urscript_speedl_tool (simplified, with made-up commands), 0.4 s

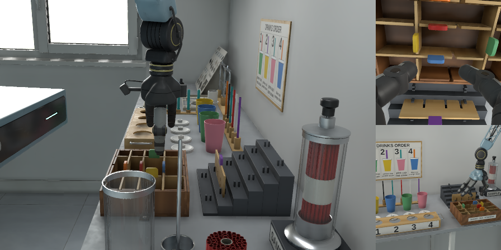R -64 331 992, -1 100 3, -5 -3 100, 56, tips 0 -41 175, 30 121 160, 0 39 178, -30 121 160. Camera 1323, 1 28 96, 100 -3 0

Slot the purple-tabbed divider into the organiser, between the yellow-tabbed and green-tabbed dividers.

speedl(in_tool([-0.265, 0.002, -0.002, -0.01, -0.02, -0.01]), a=5)
rq_move(160)
set_thumb([0.000, 0.000, 0.000])
set_index([0.000, 0.005, -0.002])
set_middle([0.000, 0.000, 0.000])
set_ring([0.000, 0.000, 0.000])
